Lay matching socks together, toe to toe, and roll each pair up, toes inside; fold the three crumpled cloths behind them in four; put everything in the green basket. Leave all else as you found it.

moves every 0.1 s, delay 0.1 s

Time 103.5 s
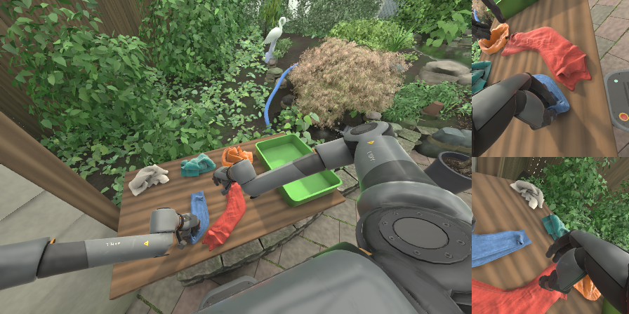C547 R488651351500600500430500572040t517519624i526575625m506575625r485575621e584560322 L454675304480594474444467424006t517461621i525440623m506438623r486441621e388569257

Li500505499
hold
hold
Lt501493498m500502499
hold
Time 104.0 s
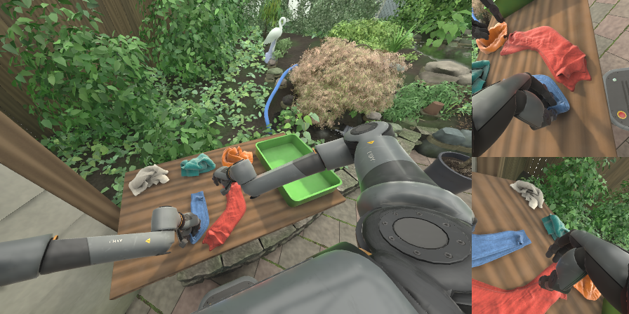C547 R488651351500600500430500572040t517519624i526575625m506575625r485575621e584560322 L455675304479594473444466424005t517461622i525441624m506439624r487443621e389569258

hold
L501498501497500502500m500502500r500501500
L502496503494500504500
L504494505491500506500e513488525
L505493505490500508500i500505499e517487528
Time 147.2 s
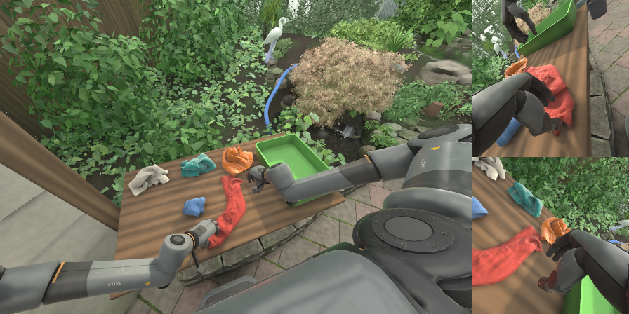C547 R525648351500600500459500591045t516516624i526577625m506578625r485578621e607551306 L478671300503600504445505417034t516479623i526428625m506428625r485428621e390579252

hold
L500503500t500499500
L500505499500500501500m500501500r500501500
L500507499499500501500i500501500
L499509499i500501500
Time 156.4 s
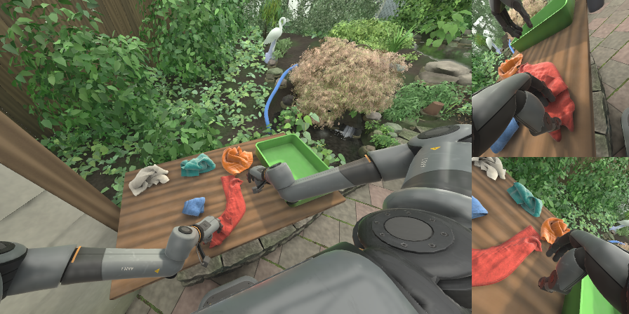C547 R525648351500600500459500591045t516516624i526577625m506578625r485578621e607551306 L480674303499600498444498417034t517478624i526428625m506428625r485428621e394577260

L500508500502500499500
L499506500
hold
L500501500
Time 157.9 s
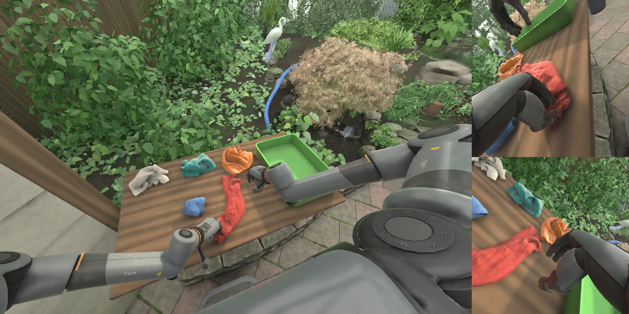C547 R525648351500600500459500591045t516516624i526577625m506578625r485578621e607551306 L480678304501600502445502417011t518463620i525437623m506433623r486435621e395582256

L501500502501500499500t500497500i500502500m500502500r500502500
L501500501i500502500m500503500r500502500
L501500501501500499500t500497500i500502500r500503500
L501500501i500503500m500503500e501500502
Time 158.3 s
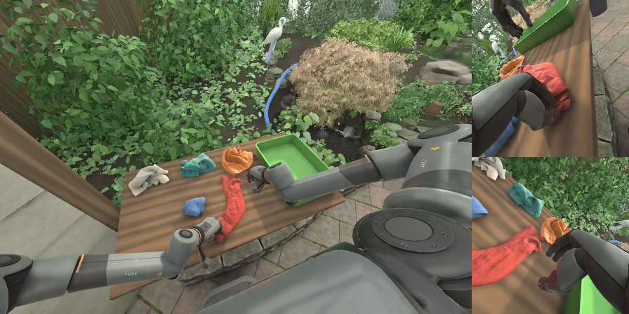C547 R525648351500600500459500591045t516516624i526577625m506578625r485578621e607551306 L481678305502600503445504417007t518460621i525439623m506436623r486438621e395583256

L501500501t500497500r500503500
L501500501t500497499i500503500m500502500
Lt500497499i500503500m500502500r500503500
Lt500497499m500502500
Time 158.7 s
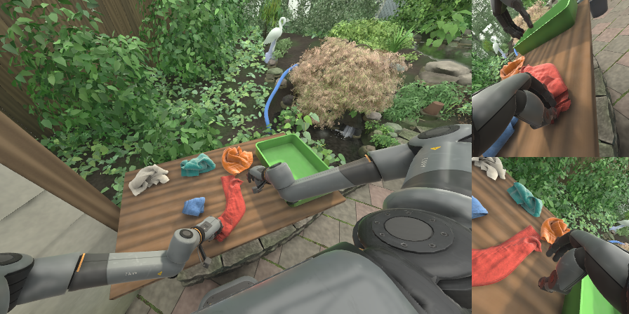C547 R525648351500600500459500591045t516516624i526577625m506578625r485578621e607550305 L481678306503600504445505417001t518458621i525442623m506439623r486441621e395583256

Li500503499
Lm500502500r500502500
Lt500497500i500503499
hold
Li500503499m500502499
Lt501496498i500504499r500501500
Lr500502500
L500497501498500502500m500502500
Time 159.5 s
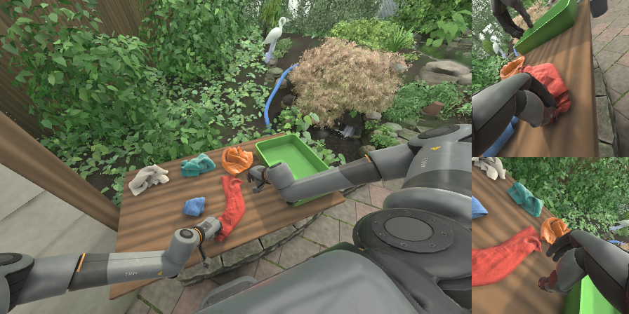C547 R525648351500600500459500591045t516516624i526577625m506578625r485578621e607550306 L481678306503600504445505417000t517456621i524444623m506442623r487444621e395583256

L502494503495500504500
L503490505491500506500t500498500
L504488504488500507500
L504488505487500509500
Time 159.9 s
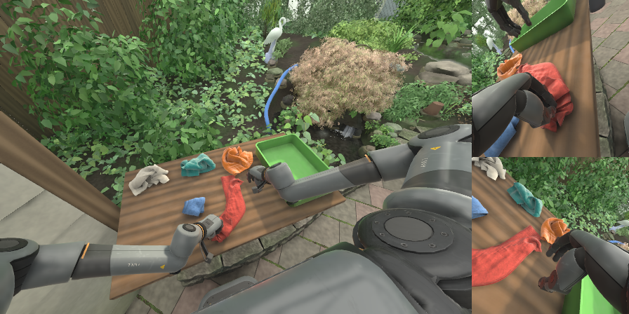C547 R525648351500600500459500591045t516516624i526577625m506578625r485578621e607550306 L482675307498600497445496417000t517455620i524445623m506444623r487446621e397578264

L504489505486500509500t500509503i500496501m500498501r500501500
L505491506486500509500t500504503i500500501m500502501r501506500
L506493508486500509500i500501501r500502500e534467535
L507494510486500510500m500504501e539470532
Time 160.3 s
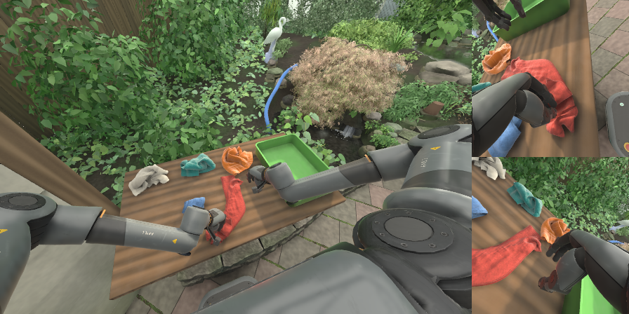C547 R525648351500600500459500591045t516516624i526577625m506578625r485578621e607550305 L483671308485596477447472420000t517460622i524443624m506443624r487447621e406564279

L508495512485500510500t500498500i500504500m500504500e542476527
L508496511487499509500t500498500i500504500m500503500e538484520
L505498506492499505500t500499500i500503500m500501500
L501499501t501495498i500502499m500502499
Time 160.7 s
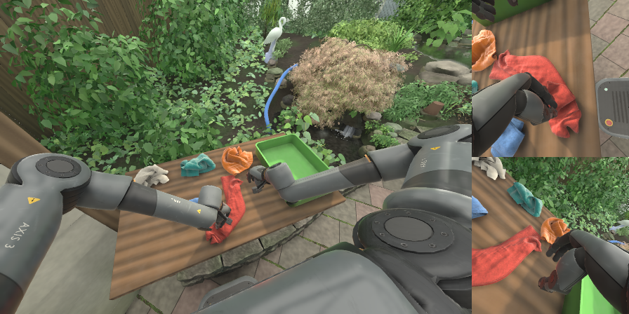C547 R525648351500600500459500591045t516516624i526577625m506578625r485578621e607550305 L485669312472586458452450428000t517459624i524446625m506448624r487448621e423554290

L499500499500500500500t501489497i500505498m500503499
Lt501493498i500502499m500502499
Lt500497499i500501499
L501500500
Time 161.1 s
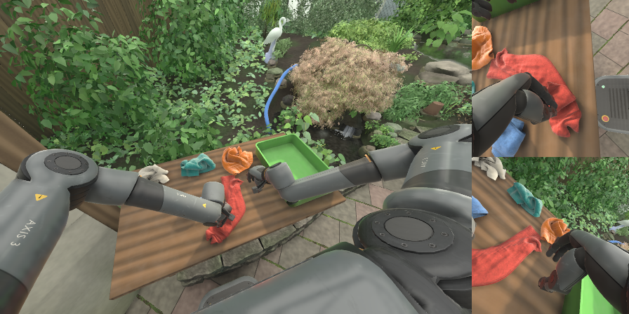C547 R525648351500600500459500591045t516516624i526577625m506578625r485578621e607550306 L486668313470585456453447429000t517457623i524446624m506448624r487448621e425554291

Li500501500m500501500r500499500
L499500499501500499500t500505501i500495501m500494501r499493500
L498500499502500499500t500505500i500498500m500495500r500495500
L498500498503500498500t500512500i501492500m500488501r499490500
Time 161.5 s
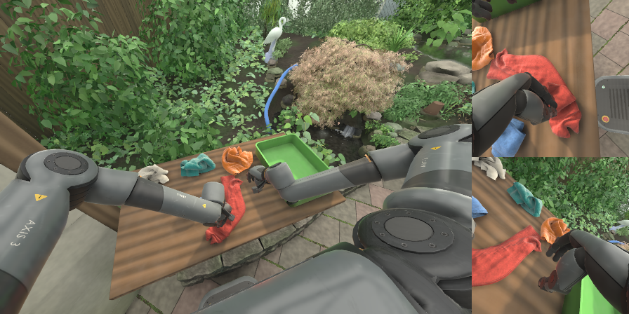C547 R525648351500600500459500591045t516516624i526577625m506578625r485578621e607550305 L485668313471585457453448429000t517458623i524445625m506448625r487447621e424554291

L499500498503500498500t500504500i500499500m500497500r500498500
L499500498503500498500t500508500i501494500m500494500r499494500
L499500498504500498500t500503500i500498500m500498499r500498500
L498499498504500497500t500508500i501492500m500492500r499492500
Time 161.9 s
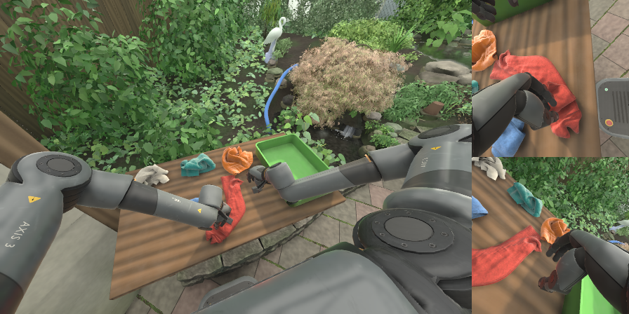C547 R525648351500600500459500591045t516516624i526577625m506578625r485578621e607550305 L485668312473588461451452427010t517466623i525440625m506440625r486440621e421554290

L498499498504500497500t500503500i500497500m500497500r500497500
L498500497504500497500t500507500i501493500m500493500r499493500
L498500497505500497500t500503500i500497500m500498500r500498500
L498500497505500496500t500508500i501492500m500493500r499492500
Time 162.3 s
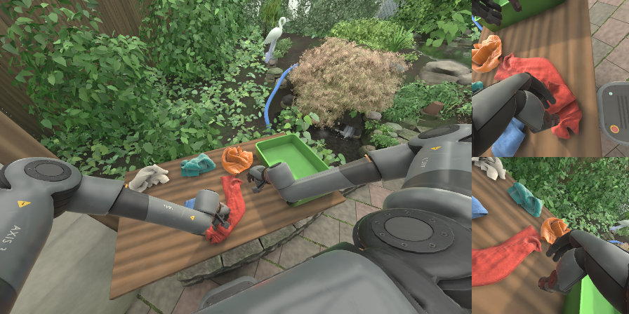C547 R525648351500600500459500591045t516516624i526577625m506578625r485578621e607550305 L485668311477591466450459424022t517472623i525434625m506434625r486434621e417556288

L498500497505500496500t500503500i500498500m500498500r500498500
L498500497505500497500t500507500i501493500m500493500r499493500
L498500497505500497500t500502500i500498500m500498500r500498500
L497500498505500496500t500507500i501493500m500492500r499493500
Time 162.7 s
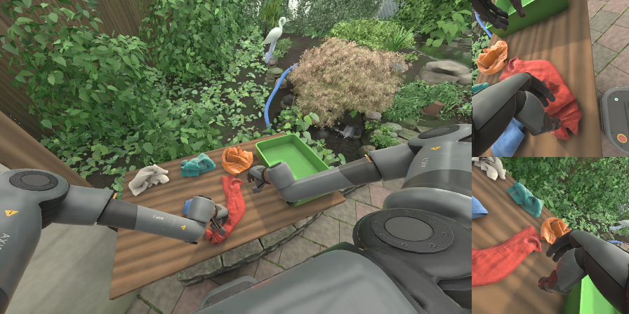C547 R525648351500600500459500591045t516516624i526577625m506578625r485578621e607550305 L484668310482595473447468421034t516478623i526428625m506428625r485428621e411559284

L498500497505500496500t500503500i500498500m500498500r500498500
L498501497506500496500t500508500i501493500m500493500r499493500
L498501497506500497500t500503500i500498500m500498500r500498500e489508489
L498500497505500497500t500507500i501493500m500493500r499493500
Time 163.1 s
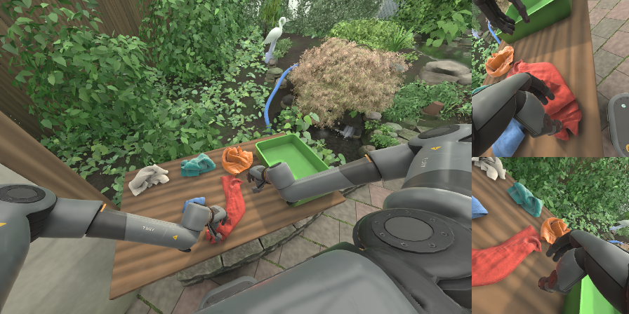C547 R525648351500600500459500591045t516516624i526577625m506578625r485578621e607550305 L483669310487597481446477419045t516484623i526422625m506422625r485422621e405563278

L498500497504500497500t500502500i500498500m500498500r500498500
L498501497504500496500t500507500i501493500m500493500r499493500
L498501497505500496500t500503500i500498500m500498500r500498500
L498500497505500497500t500508500i501493500m500493500r499493500
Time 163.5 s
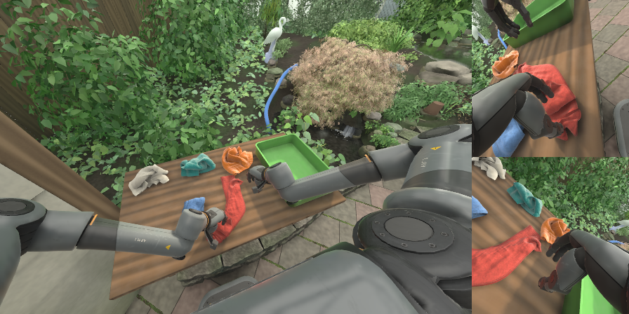C547 R525648351500600500459500591045t516516624i526577625m506578625r485578621e607550305 L483669308492599488445486418056t516489624i527417625m506417625r484417621e401567274

L498500498504500498500t500503500i500498500m500498500r500498500
L499501499504500498500t501507500i501493500m500492500r499493500
L499501499504500498500t501503500i500497500m500497500r500497499
L499501498503500497500t500508500i501492500m500492500r499492499
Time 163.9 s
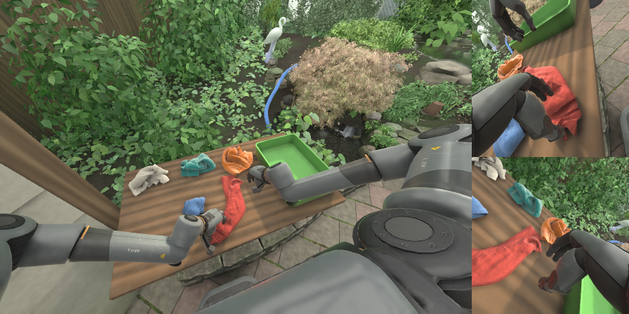C547 R525648351500600500459500591045t516516624i526577625m506578625r485578621e607550306 L482669308496600495445494417068t516495624i527411625m506411625r484411622e397571268

L499501498502500498500t500503500i500497500m500497500r500497500
L499501499502500498500t500507500i501493500m500493500r499493500
L500501500502500498500
L500503500502500499500
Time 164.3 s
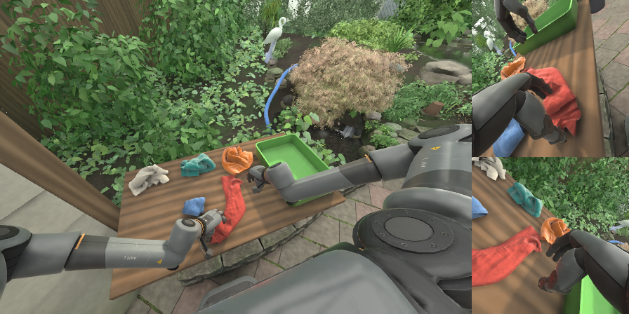C547 R525648351500600500459500591045t516516624i526577625m506578625r485578621e607550306 L482669308499600499444499417081t517502624i528405625m506405625r483405621e395573265

L500506500
L500509499501500499500
L500511499501500499500
L499511500502500499500
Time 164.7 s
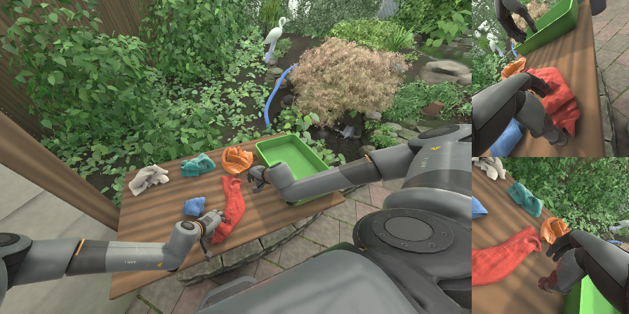C547 R525648351500600500459500591045t516516624i526577625m506578625r485578621e607550305 L482672307501600501444501417088t517506624i528401625m506401625r483401621e395576262

L499511500
L500509500
L501506500
L500504500
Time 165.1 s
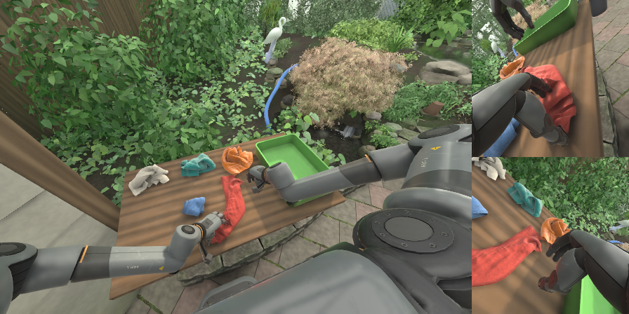C547 R525648351500600500459500591045t516516624i526577625m506578625r485578621e607550306 L482676308502600503444503417088t517506624i528401625m506401625r483401621e396581260

hold
hold
L500500500500500500500t500499500i500501500r500503500
L500500501t500495501i500502500m500501500r500505500
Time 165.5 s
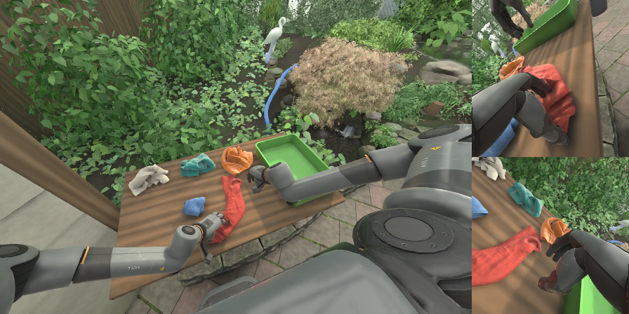C547 R525648351500600500459500591045t516516624i526577625m506578625r485578621e607550306 L482677308502600503444504417088t517506624i528401625m506401625r483401621e396582260

L501501502t500498500r500502500
L501501502500500500500t500496500i500504500m500504500r500505500
L501500502i500504500m500505500r500503500
L501500502501500499500t500497500i500504500m500505500r500505500e501499503
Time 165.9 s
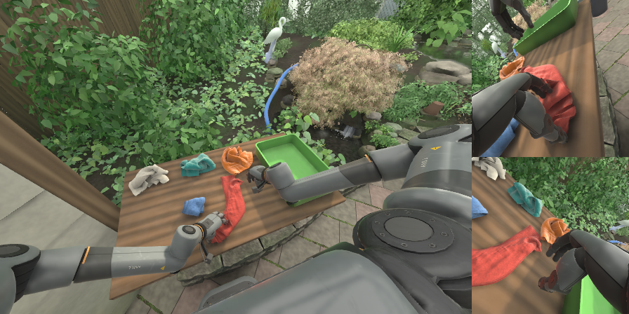C547 R525648351500600500459500591045t516516624i526577625m506578625r485578621e607550306 L482677308502600503444504417082t517502624i528404625m506404625r483406621e397582260

L502501502t500496500i500504500m500505500r500503500e502500502
L502501502i500504500m500505500r500505500e502501501
L502500502t500497500i500504500m500505500
L501500503500500500500t500497500i500505500m500505500r500505500
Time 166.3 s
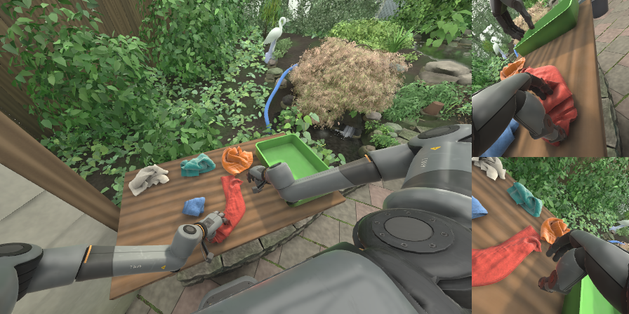C547 R525648351500600500459500591045t516516624i526577625m506578625r485578621e607550305 L483677309503600504444505417072t517498624i528408625m506409625r484411621e397582260

L501500503t500497500i500505500m500505500
L502501503501500500500t500497500i500505500m500505500r500505500
L502501503t500497500i500505500m500505500
L502500503t500494500i500505500m500505500r500505500
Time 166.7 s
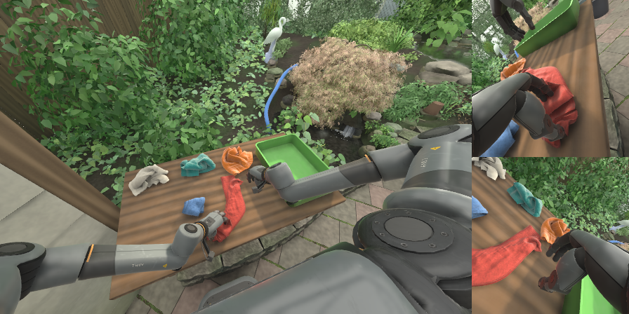C547 R525648351500600500459500591045t516516624i526577625m506578625r485578621e607550305 L484677310503600505444506417064t517495624i527414625m506415625r484416621e398582261

L501500503500500499500t500497500i500505500m500505500
L501500503t500495500i500505500m500505500r500505500
L502501502501500500500i500505500m500504500
L502501502501500500500t500494500i500505500m500505500r500505500
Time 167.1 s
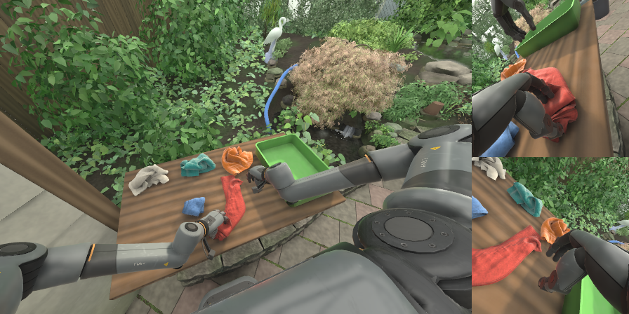C547 R525648351500600500459500591045t516516624i526577625m506578625r485578621e607550306 L485677312504600506444507417054t517490624i527419625m506420625r485421621e398583261

L502500502t500496500i500505500m500504500
L502500502t500494500i500505500m500505500r500504500
L501501502i500505500r500503500
L501501502t500496500i500505500m500505500r500505500
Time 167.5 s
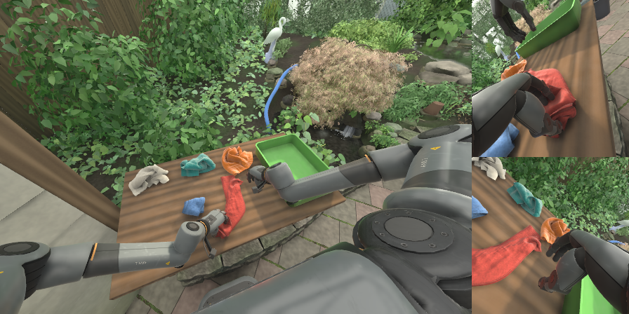C547 R525648351500600500459500591045t516516624i526577625m506578625r485578621e607550306 L486677313504600507445508417043t517485624i526424625m506426624r485426621e399584261

L501500501501500500500t500495500i500505500
L500501501t500495500
Lt500495500
Lt500496499i500503500m500501500r500505500
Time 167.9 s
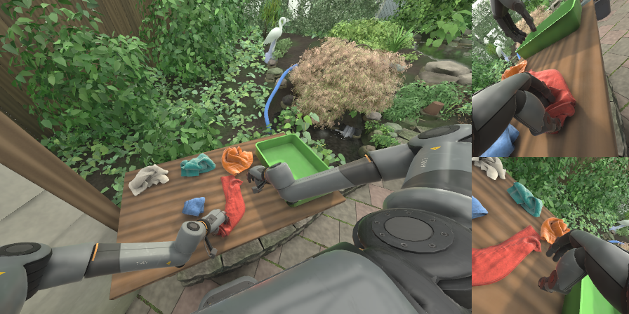C547 R525648351500600500459500591045t516516624i526577625m506578625r485578621e607550306 L486677313504600508444509417034t517480624i526429625m506430624r485430621e399584261

Lt500492498i500506499m500503499r501506500
Lt499499500i500501500m500501500r500499500
Lt499500500i500503499m500502500r500499500
L500500500498500500500t500501501i500501500m500500501r500502500
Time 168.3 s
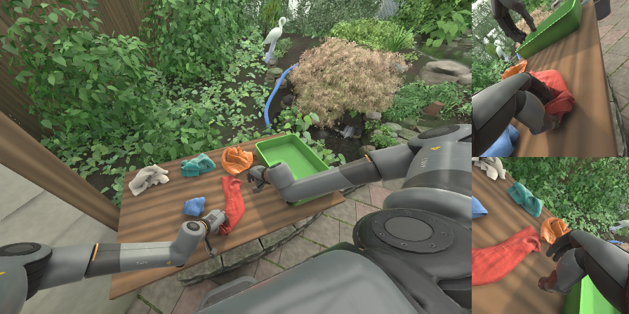C547 R525648351500600500459500591045t516516624i526577625m506578625r485578621e607550305 L486677313504600508444509417027t517475623i526431625m506431624r486433621e399584261

L500500501497500501500t501492499i500505499m500502500
L501500502497500502500t500496500i500503500m500503500r500503500
L502499503496500503500t500495500i500504500m500505500r500503500
L503499503495500503500t500497500i500503500r500503500
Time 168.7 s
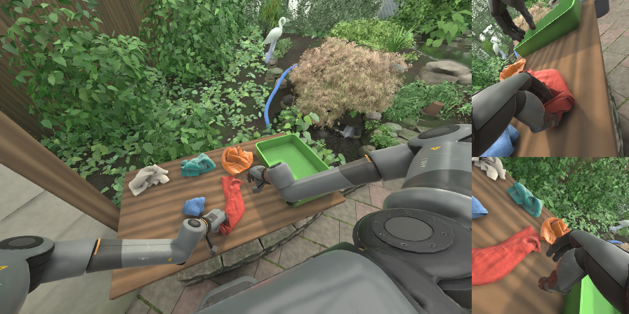C547 R525648351500600500459500591045t516516624i526577625m506578625r485578621e607550306 L486677314503600504444505417021t517471623i525434624m506433624r486436621e400582263

L503499503495500503500t500497500i500504500m500505500r500505500
L502499502496500503500t500496500i500504500m500505500r500504500
L502499502496500503500m500505500r500505500
L501500502497500503500t500496500i500504500m500505500r500505500
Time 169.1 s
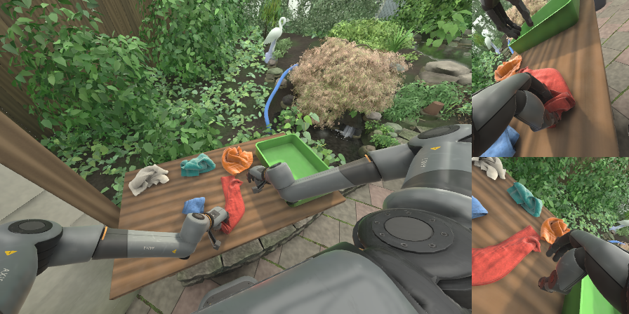C547 R525648351500600500459500591045t516516624i526577625m506578625r485578621e607550305 L487677315498600497444497417013t517468623i525438624m506439625r486441621e403578270

L501500501498500502500t500496500i500504500m500505500r500505500
Lt500495500i500504500m500505500r500505500
Lt500495500i500505500m500506500r500505500
Lt500493500i500505500m500506500r500505500
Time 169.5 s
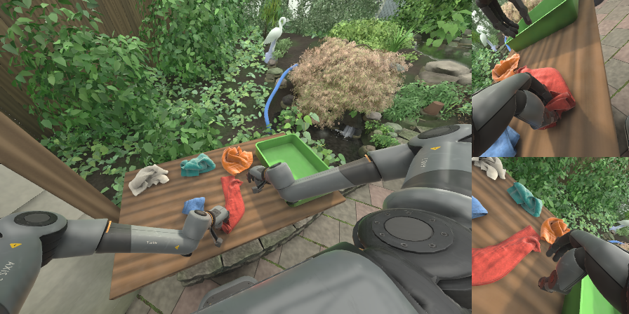C547 R525648351500600500459500591045t516516624i526577625m506578625r485578621e607550305 L487676315496600494445493417008t517466624i525441625m506443625r487446621e405576273

Lt500497499i499506500m500507499r500505500
Li499507500m500508499
Li499508498m500503498
Lt501492498m500503498
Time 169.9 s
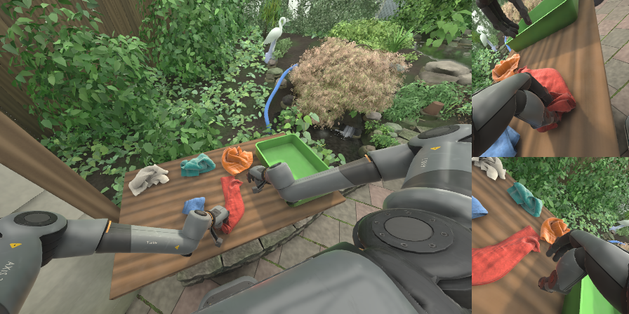C547 R525648351500600500459500591045t516516624i526577625m506578625r485578621e607550306 L487676315496600495445493417006t516469625i524445626m506448626r487451621e405576273

Lt501484496i499507497m500504497
Lt502477493i499510496m500507497
L501499501498500501500t503470489i499515494m500510496
L502498503495500503500t504470488i499515493m500510495
L503497504492500505500t504470489m500510495e516478523
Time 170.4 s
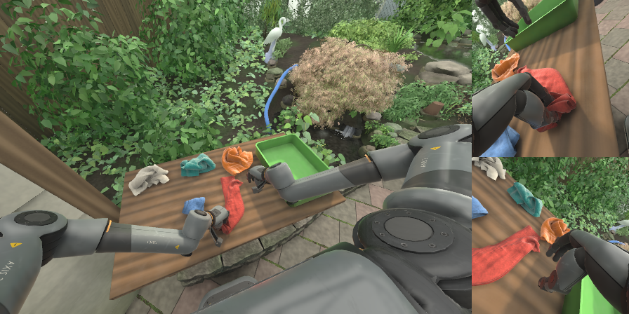C547 R525648351500600500459500591045t516516624i526577625m506578625r485578621e607550306 L487676315495600493445492417004t516467625i524446625m506447626r487451621e406575274

L504495505490500506500e523472528
L505494506489500508500
L505493506488500509500
L505493506487500508500
